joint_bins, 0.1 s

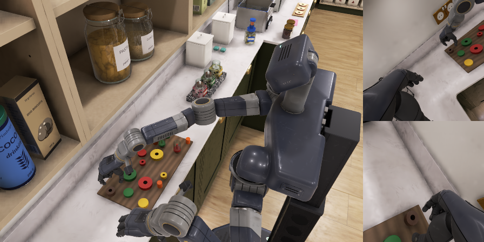R joints -32 82 -73 22 57 -54 24, 589 264 76, 0 0 -100, 82 57 0, 32, tips 15 15 125, 15 79 125, 6 44 74, -10 41 67, -21 39 60. L joints 103 72 -39 110 88 -106 -2, 299 459 259, 0 0 -100, -100 0 0, 96, tips 15 12 123, 21 -106 124, 4 -106 125, -13 -107 122, -28 -104 102. Torso joints 626. Base. Camera 37 760 1047, 32 -66 -68, -90 -44 0

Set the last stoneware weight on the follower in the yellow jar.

117 131 133 105 133 133 114 86 128 128 128 128 128 128 128 128 128 128 128 128 128 128 128 128 128 128 128 128 128 128 255 128 128 128 128 128 128 128 128 128 128 128 128 128 128 128 128 128 128 128
